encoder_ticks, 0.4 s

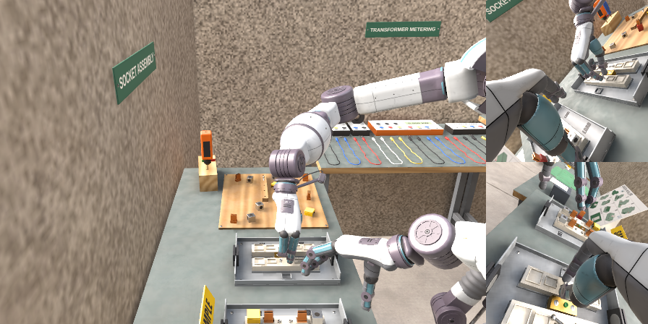R joints 90 22 -89 90 86 -49 -22, 658 156 903, 0 0 -100, 9 100 0, 0, tips 21 44 153, 24 71 155, 9 55 91. L joints 62 89 -70 131 25 -26 49, 557 345 971, 31 -4 -95, -84 45 -30, 119, tips 22 14 152, 30 -130 154, 6 -130 154. Torso joints 514. Base. Camera 698 1068 1592, 9 -91 -41, -100 -9 -1
3072,2297,1032,3071,3024,1490,1803,0,21,44,153,24,71,155,9,55,91,2754,3066,1251,3538,2336,1753,2611,119,22,14,152,30,-130,154,6,-130,154,514,0,0,2048

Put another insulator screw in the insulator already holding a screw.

3069,2296,1032,3070,3022,1492,1802,0,21,46,153,24,69,155,9,55,90,2754,3066,1251,3538,2336,1753,2611,119,21,14,152,30,-130,154,6,-130,154,514,0,0,2048
